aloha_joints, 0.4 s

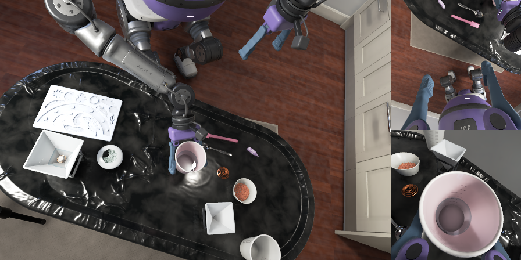R joints 57 38 -81 79 9 -49 -98, 688 -289 615, 81 -14 -57, -17 -99 0, 86. L joints 97 0 -85 68 95 -97 69, 512 -46 853, 0 0 -100, 0 -100 0, 100. Torso joints 41. Camera 763 -483 1270, -23 36 -90, 42 87 24
[1.700, 0.007, -1.492, 1.193, 1.663, -1.692, 1.197, 1.00, 0.995, 0.669, -1.414, 1.372, 0.156, -0.858, -1.718, 0.86, 0.041]

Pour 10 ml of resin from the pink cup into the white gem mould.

[1.700, 0.008, -1.492, 1.195, 1.662, -1.692, 1.198, 1.00, 0.970, 0.849, -1.319, 1.553, 0.218, -0.870, -1.596, 0.85, 0.041]
